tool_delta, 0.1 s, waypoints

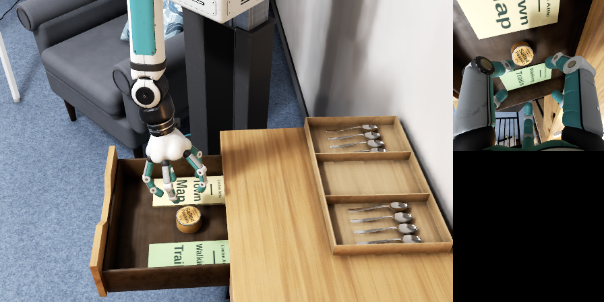R -110 858 788, 22 94 -25, 47 -32 -82, 89, tips 0 -51 146, 54 -17 146, 33 45 146, -30 41 146, -48 -15 147. Camera 1008, 0 69 73, 100 0 0

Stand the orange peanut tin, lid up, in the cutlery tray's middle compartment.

R508494532502502500480t500500500i496501500m498497501r500500500l500499500
